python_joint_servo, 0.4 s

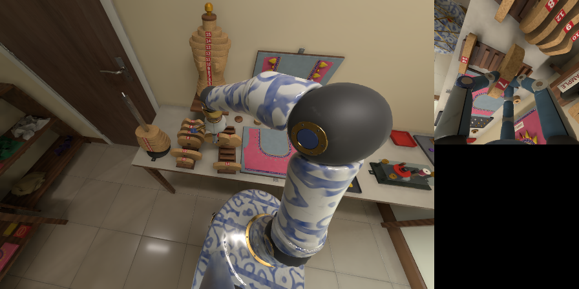R joints -34 16 16 110 -17 47 46, 383 311 201, 20 2 -98, 95 26 20, 12, tips 0 -22 146, 6 8 142, -5 8 142. Torso joints 494. Base. Camera 5 174 744, 50 18 -84, 33 -94 0
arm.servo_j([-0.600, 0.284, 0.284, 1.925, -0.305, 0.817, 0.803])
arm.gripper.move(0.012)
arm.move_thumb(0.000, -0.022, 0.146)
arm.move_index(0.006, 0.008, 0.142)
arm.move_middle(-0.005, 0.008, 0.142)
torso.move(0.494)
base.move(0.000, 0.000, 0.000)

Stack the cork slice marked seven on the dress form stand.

arm.servo_j([-0.843, 0.273, 0.263, 1.790, -0.579, 0.894, 1.166])
arm.gripper.move(0.000)
arm.move_thumb(0.000, 0.006, 0.130)
arm.move_index(0.000, -0.011, 0.133)
arm.move_middle(0.002, -0.014, 0.131)
